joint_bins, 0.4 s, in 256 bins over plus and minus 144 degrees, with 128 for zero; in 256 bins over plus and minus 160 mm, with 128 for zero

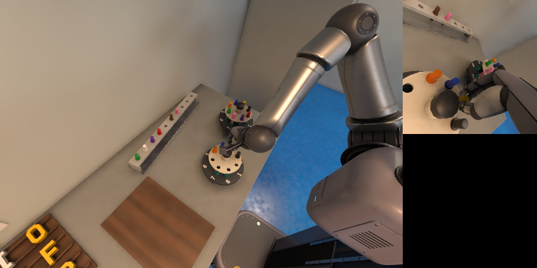R joints 138 12 47 130 -86 -73 150, 383 -58 108, 0 0 -100, 64 -77 0, 6, tips 12 28 104, 20 46 105, 5 47 105, -8 36 47. Torso joints 771. Base. Camera 304 323 630, 30 -54 -79, -82 -57 8

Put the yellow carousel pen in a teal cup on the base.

128 128 128 128 128 128 128 18 127 121 130 129 132 129 128 132 129 128 128 128 128 128 128 128
